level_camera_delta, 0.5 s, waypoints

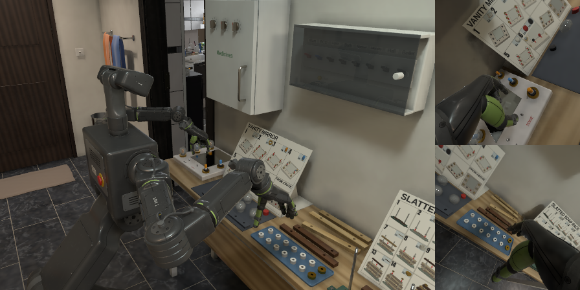R 164 624 923, -1 100 0, 84 1 55, 96, tips 15 -12 123, 21 106 124, 4 106 125, -13 107 122, -28 104 102. L -86 718 1641, -1 100 0, -99 -1 -10, 33, tips 15 -14 124, 15 -80 125, 7 -43 75, -10 -40 66, -21 -39 59. Base. Camera 831, 0 38 92, 100 0 0

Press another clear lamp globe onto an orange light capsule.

R501500500t500500500 L613499345500494500501t500500500i500500501m500500500r500500499l500500500 B500500500
